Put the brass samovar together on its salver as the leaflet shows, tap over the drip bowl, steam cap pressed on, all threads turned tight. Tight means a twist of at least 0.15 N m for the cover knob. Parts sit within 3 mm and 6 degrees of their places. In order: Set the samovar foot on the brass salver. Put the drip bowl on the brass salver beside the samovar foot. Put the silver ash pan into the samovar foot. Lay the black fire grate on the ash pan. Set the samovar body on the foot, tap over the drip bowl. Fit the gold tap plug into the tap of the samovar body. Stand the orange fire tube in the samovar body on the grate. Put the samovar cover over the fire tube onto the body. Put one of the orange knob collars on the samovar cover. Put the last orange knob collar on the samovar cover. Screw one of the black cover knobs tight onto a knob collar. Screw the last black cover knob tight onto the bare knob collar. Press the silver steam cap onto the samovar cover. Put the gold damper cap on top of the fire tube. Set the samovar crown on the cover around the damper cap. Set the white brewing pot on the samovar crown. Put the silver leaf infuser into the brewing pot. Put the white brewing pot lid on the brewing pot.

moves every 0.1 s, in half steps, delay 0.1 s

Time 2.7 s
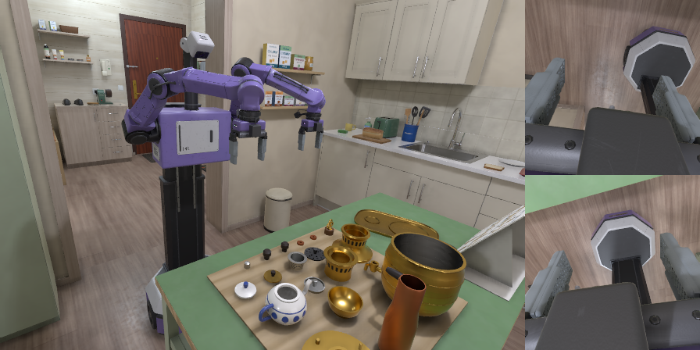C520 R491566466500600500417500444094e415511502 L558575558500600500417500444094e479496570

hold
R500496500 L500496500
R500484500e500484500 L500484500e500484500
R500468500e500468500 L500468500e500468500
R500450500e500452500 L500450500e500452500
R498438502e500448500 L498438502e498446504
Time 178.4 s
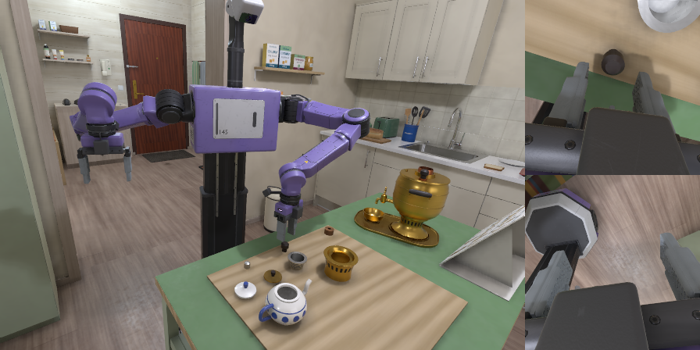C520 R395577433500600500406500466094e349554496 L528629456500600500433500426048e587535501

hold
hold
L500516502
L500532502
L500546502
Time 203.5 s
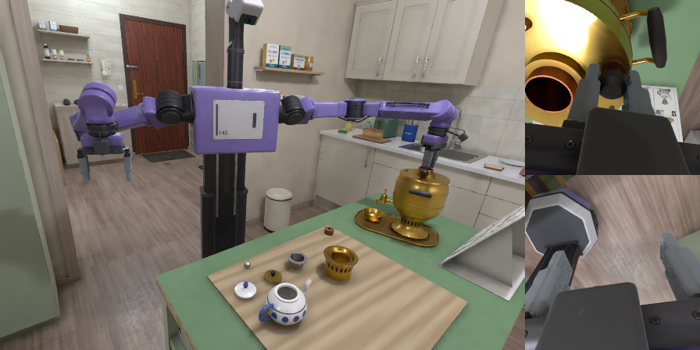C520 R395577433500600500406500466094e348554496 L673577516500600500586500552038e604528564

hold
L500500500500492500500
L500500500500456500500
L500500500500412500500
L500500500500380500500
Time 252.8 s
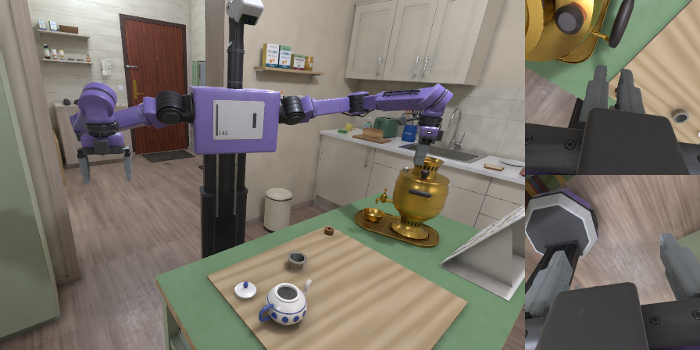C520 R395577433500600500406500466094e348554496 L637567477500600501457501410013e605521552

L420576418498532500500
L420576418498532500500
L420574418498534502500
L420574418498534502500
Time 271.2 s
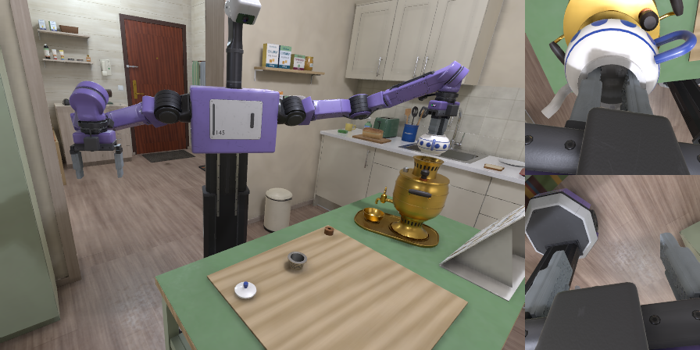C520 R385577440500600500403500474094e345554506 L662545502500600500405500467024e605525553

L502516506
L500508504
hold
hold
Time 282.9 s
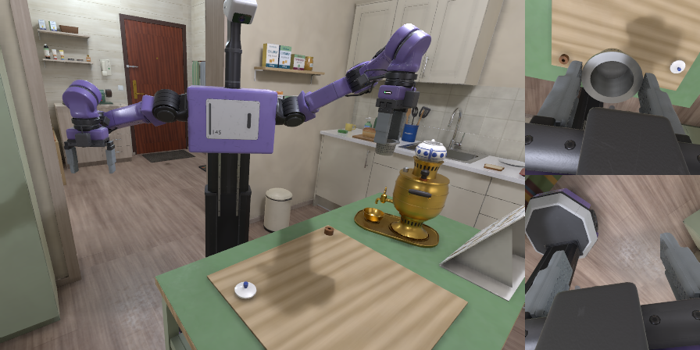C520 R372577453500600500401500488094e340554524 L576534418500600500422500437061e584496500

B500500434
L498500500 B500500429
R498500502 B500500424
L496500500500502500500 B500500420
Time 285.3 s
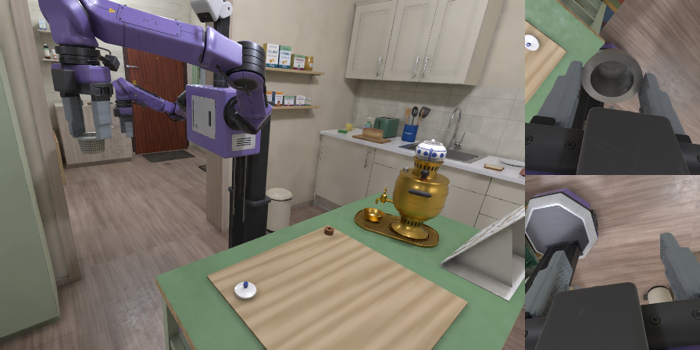C520 R340577581500600500438500579094e386554645 L415535388500600500406500534061e491496424

B463500501
B451500501
B442500501
L508496507 B436500501
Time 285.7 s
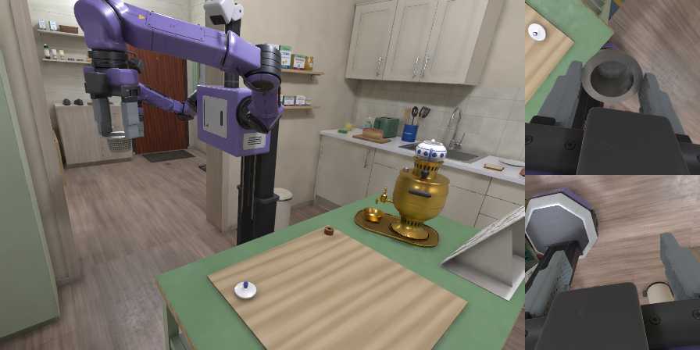C520 R355577592500600500438500579094e400554656 L431534400500600500406500534061e505496435

B434500502
B435500501
L500500498 B439500501
B446500500
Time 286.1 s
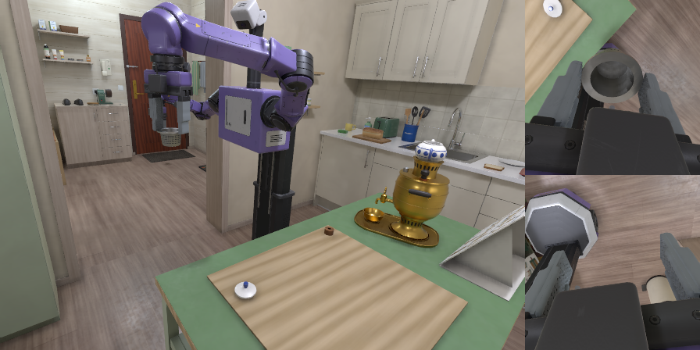C520 R376577609500600500438500579094e420554672 L452534416500600500406500534061e527496451

R498500500 B456500501
B468500500
B482500500
B494500501
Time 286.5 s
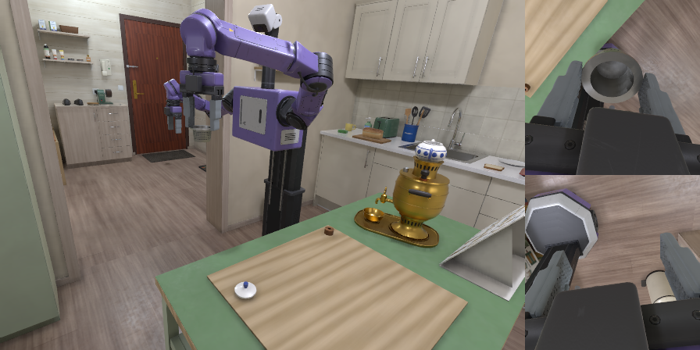C520 R388576618500600500438500579094e431554681 L465534425500600500406500534061e538496460

B500500507
B501500514
B501500523
B501500530
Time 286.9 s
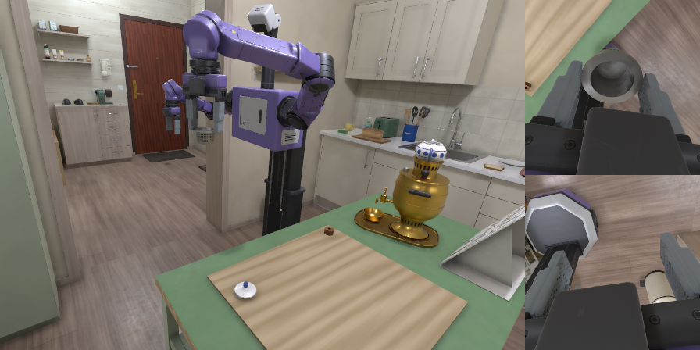C520 R385577612500600500435500576094e428554678 L468535423500600500405500531061e542496461

R504498500 L506498500 B500500538
L504500498 B500500545
R498500496 B500500552
B500500559
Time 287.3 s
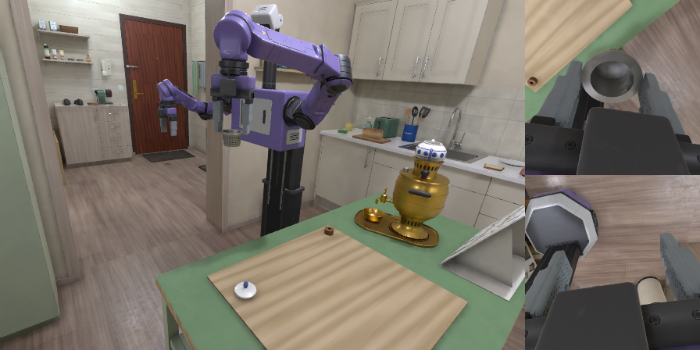C520 R383577596500600500427500568094e417554666 L489534418500600500402500519061e557496465

B500500565
B500500570
L504500500 B500500574
R502500498 B500500578
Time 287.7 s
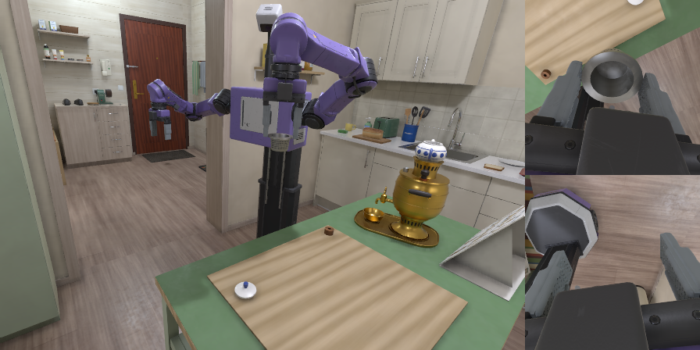C520 R383577570500600500415500552094e402553645 L522534416500600500400500499061e579496475

L502500500 B500500582
B500500585
B500500587
B500500588
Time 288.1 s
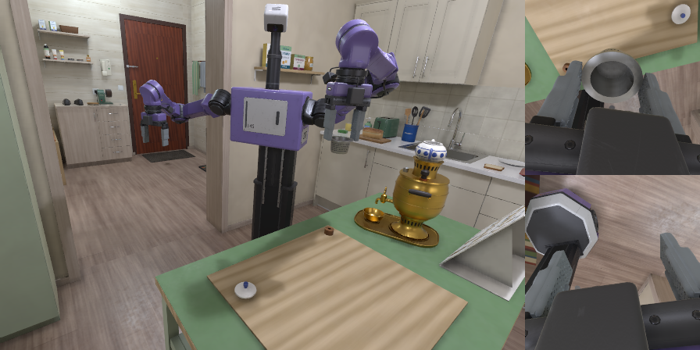C520 R389577538500600500405500531094e390553616 L561534422500600500403500476061e603496493

B500500589
B500500590
B500500589
B500500587
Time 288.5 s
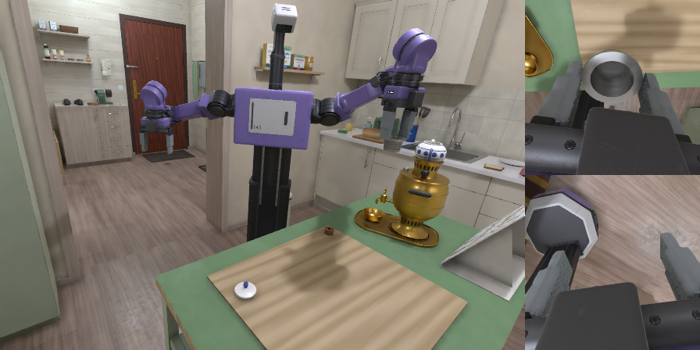C520 R405577508500600500400500506094e386553583 L600534438500600500412500452061e622496518

B500500585
B500500582
B500500579
B500500574
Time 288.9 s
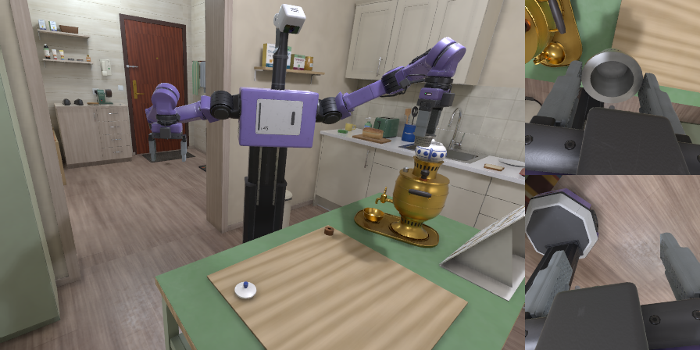C520 R425577484500600500402500482094e389553553 L631534462500600500426500433061e634496544

B501500569
B501500563
R498500500 B500500558
L498500498 B499500552
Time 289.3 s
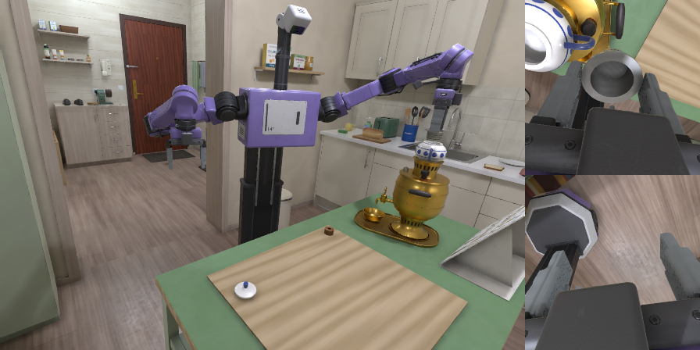C520 R447577467500600500407500462094e397553530 L653534488500600500441500419061e639496567

B500500545
B500500537
R498500500 B500500530
B499500522
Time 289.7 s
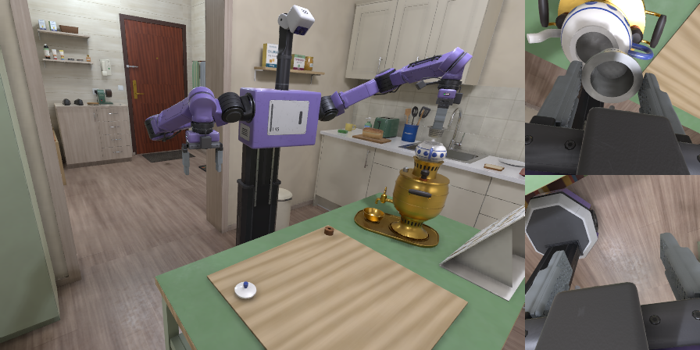C520 R458577461500600500411500454094e403553517 L661534501500600500449500414061e640496580

L498498498 B500500514
R496500502 L498498498 B500500506
hold
hold
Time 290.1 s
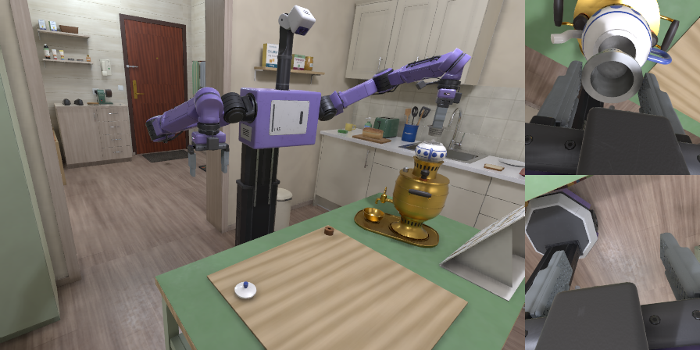C520 R461577460500600500412500452094e405554514 L663534505500600500451500413061e640496583

R500500500
hold
hold
L500510498
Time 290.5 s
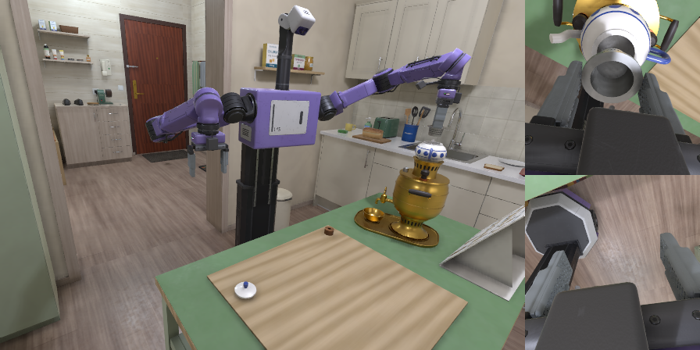C520 R461577460500600500412500452094e405554514 L663534504500600500451500413061e640496583

L498520494500502500500
L498524494
L498520496
L498512498
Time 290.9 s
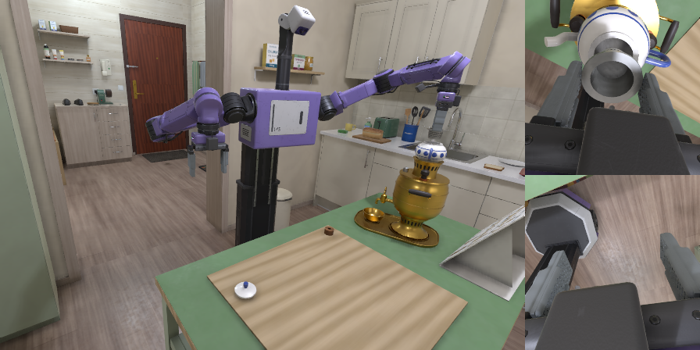C520 R461577460500600500412500452094e405554514 L663538503500600500450500413061e641497583

hold
hold
hold
L502516500
L502532500
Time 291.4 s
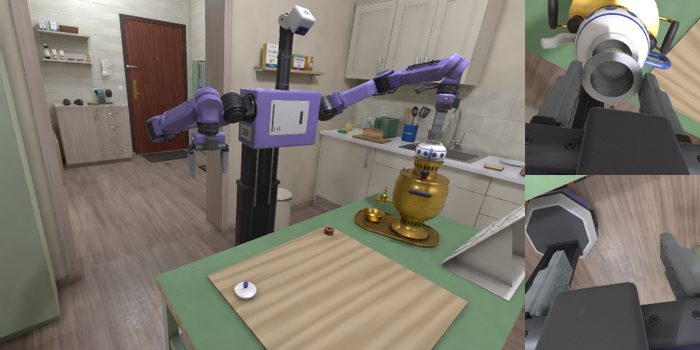C520 R461577460500600500412500452094e405554514 L663538503500600500450500413061e641497583

L502548500498500502500
R500500500 L502548500
L500540500
L500528500500500500500
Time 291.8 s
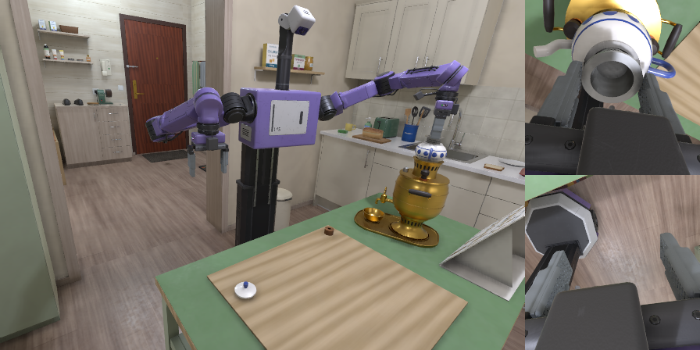C520 R461577460500600500412500452094e405554514 L663547503499600499450499413061e643500585

L498514500
hold
hold
hold
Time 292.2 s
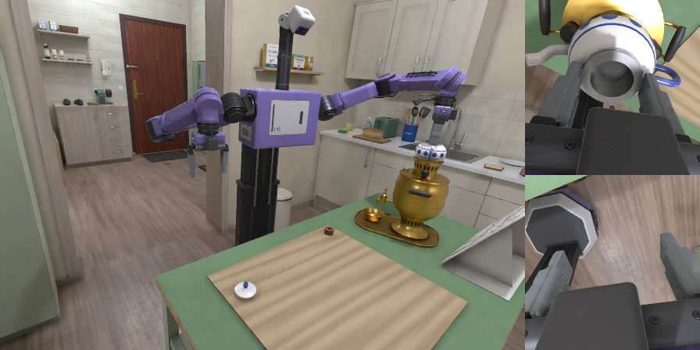C520 R460577460500600500412500452094e405554514 L663548503499600499450499413061e643500585

L500500500500500500515
hold
L500500500
hold
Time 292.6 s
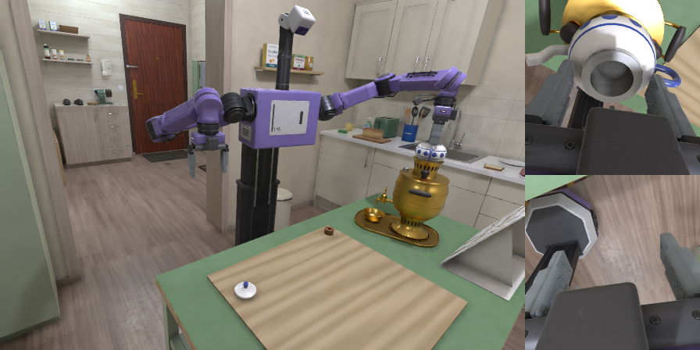C520 R460577460500600500412500452094e405554514 L663549503499600500450499413076e643500585

L500496500
L500484500e500502498
L500472500
L500466500
L500468500
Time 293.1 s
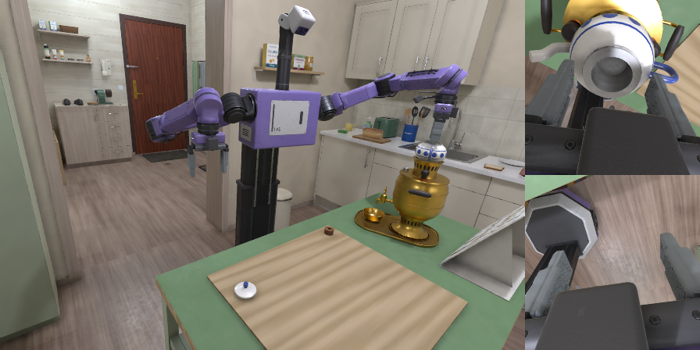C520 R461577460500600500412500452094e405554514 L663545503499600499450499413076e642500584

L500478500
hold
hold
hold
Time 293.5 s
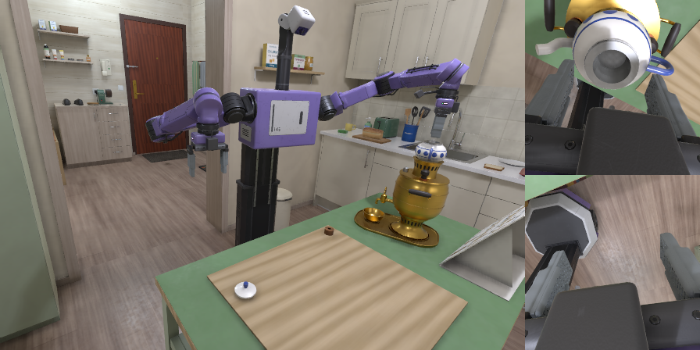C520 R461577460500600500412500452094e405554514 L663542503499600499450499413076e642499584

hold
B500500496
B500500489
B500500479
R498500500 B500500470
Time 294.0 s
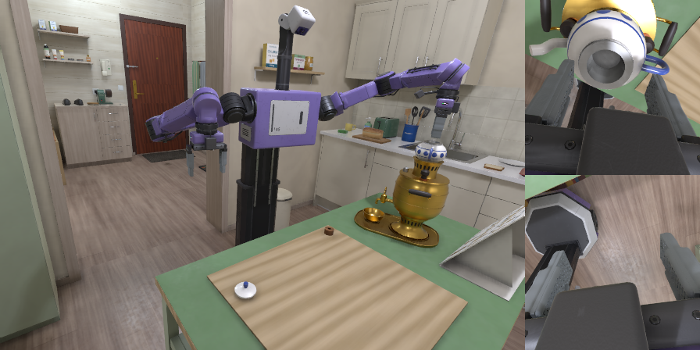C520 R457577462500600500411500454094e403554517 L661542499499600499448499415076e642499580

L496498498 B500500461
B500500453
R498500502 B500500446
R498500502 L498500500 B500500439
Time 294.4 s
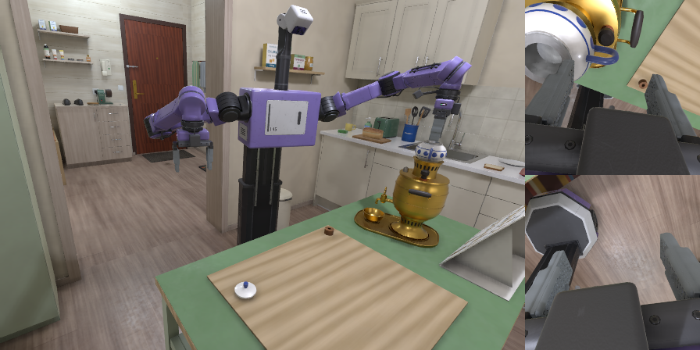C520 R442577470500600500406500466094e396554532 L649542481499600500438499422076e640499564

R498500502 L498500500 B500500433
B500500427
L498500498 B500500423
B501500419
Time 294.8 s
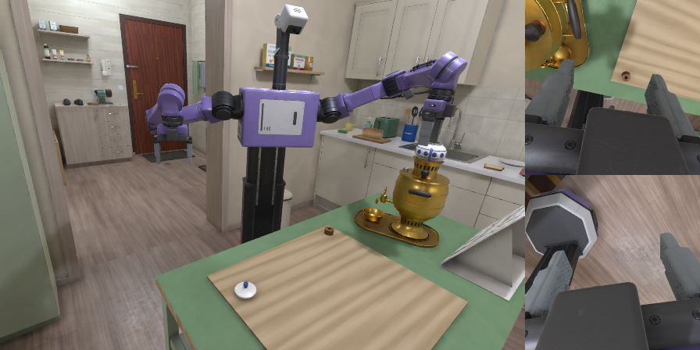C520 R421577488500600500401500485094e388554558 L626542457499600500423499436076e634499540

R500500502 B501500416
B501500413
B500500412
B500500412
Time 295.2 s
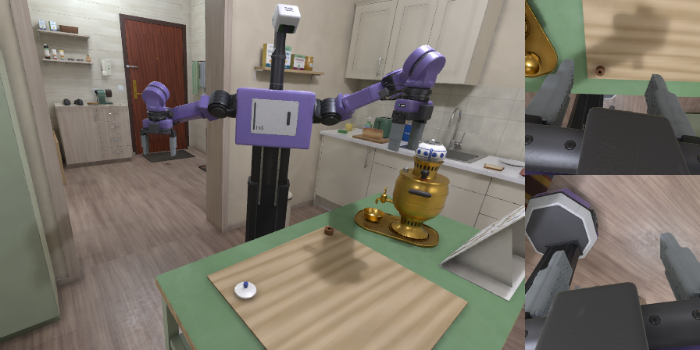C520 R401577513500600500400500510094e386554590 L592542433499600500410499457076e620499512

B499500412
B499500414
B500500416
B500500420
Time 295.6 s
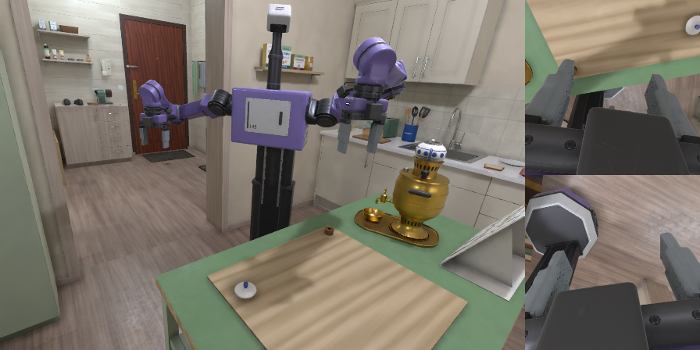C520 R388577544500600500406500534094e392554621 L553542420499600500402499480076e600499489

B500500423
B500500428
B500500434
B500500440
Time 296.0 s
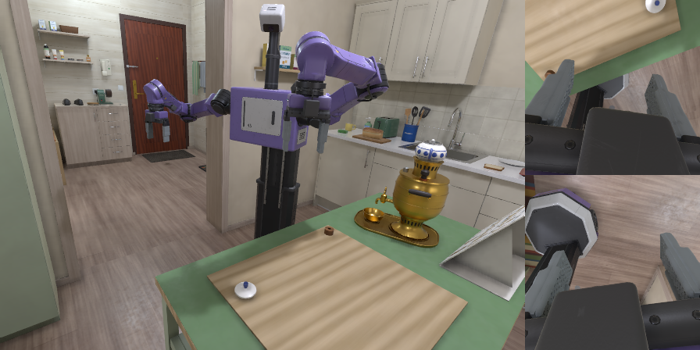C520 R383577571500600500415500552094e403554646 L520542416499600500400499500076e579499474

R500500498 L502500500 B501500447
B501500455
L502500498 B500500464
L504500498 B499500473
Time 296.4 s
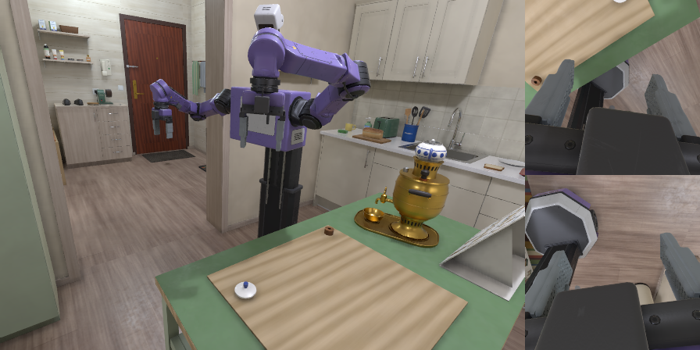C520 R382577588500600500423500563094e412554660 L497542416500600500401500514076e564499466

R502498500 B500500482
R502498498 L506500500 B500500491
hold
hold
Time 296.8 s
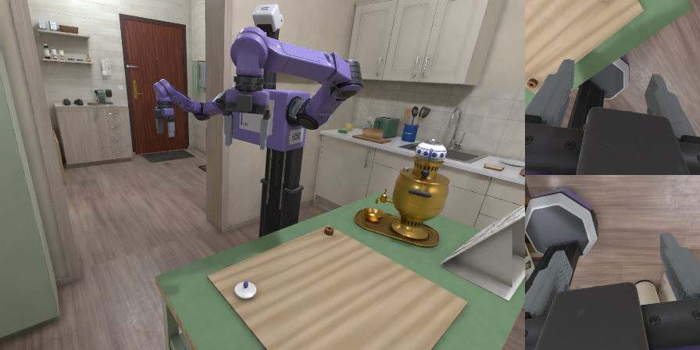C520 R382577593500600500425500566094e415554664 L492542417499600500401499517076e560499464

hold
hold
hold
hold
